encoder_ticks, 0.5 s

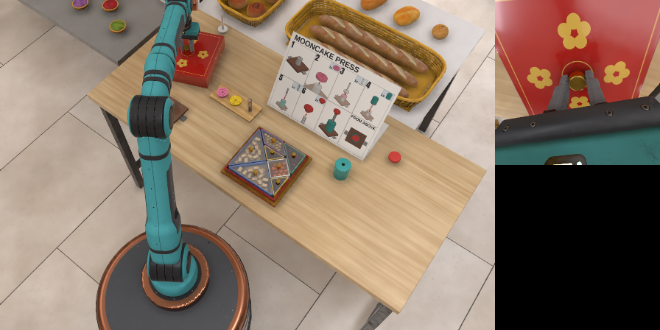R joints -11 20 84 0 77 4, 835 155 76, 0 0 -100, -14 99 0, 27. Base. Camera -411 -443 1536, 47 14 -87, 25 -97 -2
1919,2271,2999,2047,2919,2088,27,0,0,2048

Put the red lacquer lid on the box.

1921,2260,2955,2047,2974,2086,0,0,0,2048
